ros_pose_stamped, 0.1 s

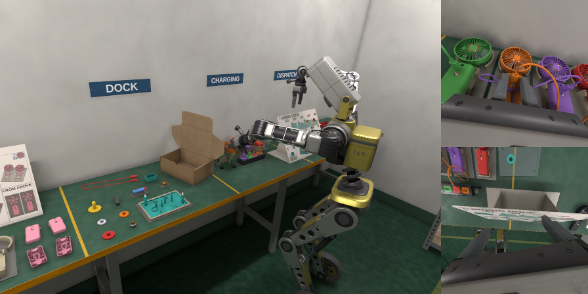R 381 -342 1111, 0 0 -100, 0 -100 0, 110. L 663 -25 846, 80 -25 -55, -31 -95 -1, 25. Base. Camera -134 1325 1507, 50 -77 -40, -83 -56 5
right_pose: {position: {x: 0.3811, y: -0.3418, z: 1.1111}, orientation: {x: -1.000, y: 0.000, z: 0.000, w: 0.000}}
right_gripper: {position: 0.1100}
left_pose: {position: {x: 0.6631, y: -0.0246, z: 0.8460}, orientation: {x: 0.870, y: -0.139, z: 0.468, w: 0.069}}
left_gripper: {position: 0.0248}
base: {forward: 0.0000, left: 0.0000, turn_left: 0.000}

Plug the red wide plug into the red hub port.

right_pose: {position: {x: 0.3811, y: -0.3418, z: 1.1108}, orientation: {x: -1.000, y: 0.000, z: 0.000, w: 0.000}}
left_pose: {position: {x: 0.6601, y: -0.0237, z: 0.8480}, orientation: {x: 0.870, y: -0.138, z: 0.468, w: 0.069}}
